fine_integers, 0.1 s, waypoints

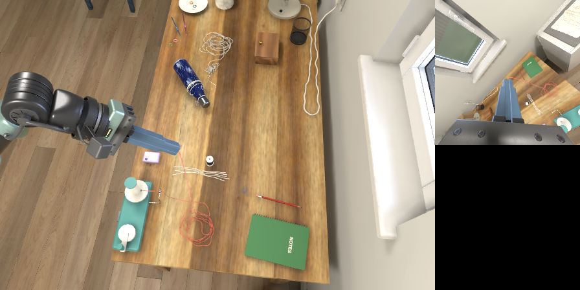R 577 290 1409, 45 58 -67, 5 -77 -64, 0. Camera 839 192 1954, -35 27 -90, 63 78 -1
57690,28991,140913,-23834,1512,-5894,0

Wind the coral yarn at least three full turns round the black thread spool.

57684,28864,145365,-24015,-1057,-6949,0
